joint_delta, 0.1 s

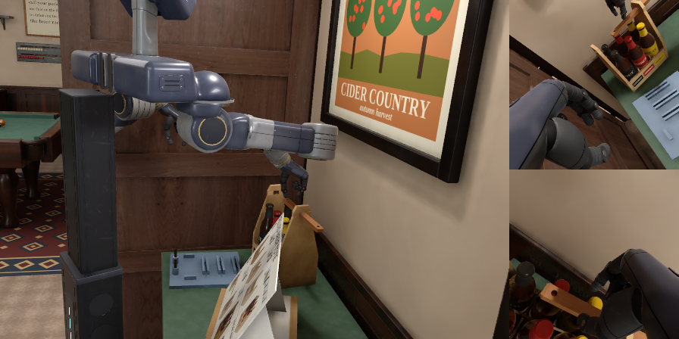R joints 10 81 -100 82 42 -76 103, 566 13 314, 8 11 -99, 95 -31 4, 19, tips 15 23 125, 15 71 125, 7 43 74, -10 40 66, -21 39 60. L joints 106 57 -55 121 92 -101 -23, 303 363 443, 0 -1 -100, -87 50 0, 31, tips 15 -24 125, 24 -70 125, 7 -70 125, -10 -40 66, -22 -39 59. Torso joints 792. Base. Camera -406 -1053 788, 58 77 -27, 81 -59 6

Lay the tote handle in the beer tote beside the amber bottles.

R500504498502502501503499t500500500i500500500m500500500r500500499l500500500 L499502502498502500501499t500500500m500501500r500500500l500500500 T498 B500500500
